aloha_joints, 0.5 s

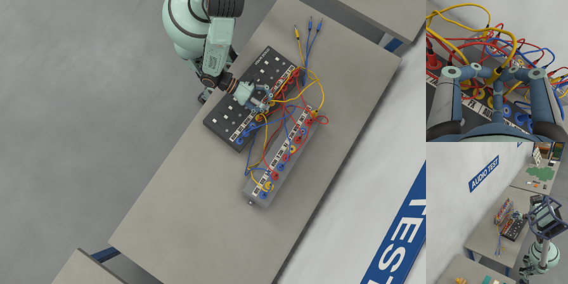R joints 56 35 134 115 79 -79, 406 -255 987, 96 14 -24, 13 -99 -3, 8, tips 0 -17 132, 7 7 129, -7 6 131. Torso joints 277. Base. Camera 433 -694 2143, -11 17 -98, 84 54 0
[0.969, 0.618, 2.332, 2.009, 1.382, -1.382, 0.06, 0.000, -0.017, 0.132, 0.007, 0.007, 0.129, -0.007, 0.006, 0.131, 0.277, 0.000, 0.000, 0.000]

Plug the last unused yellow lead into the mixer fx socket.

[0.922, 0.673, 2.380, 2.187, 1.447, -1.471, 0.00, 0.000, -0.005, 0.124, 0.004, -0.005, 0.122, -0.007, -0.005, 0.127, 0.277, 0.000, 0.000, 0.000]
